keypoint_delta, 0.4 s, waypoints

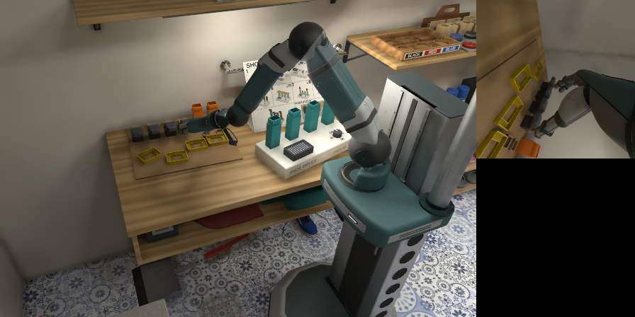R -147 809 1195, -23 65 73, -97 -8 -23, 93, tips 15 -7 124, 24 101 125, 6 101 125. Base. Camera 1751, 1 62 78, 100 -1 0

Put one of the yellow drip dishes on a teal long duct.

R501500500495499500504500501t500500500i500500500m500499500 B562500500
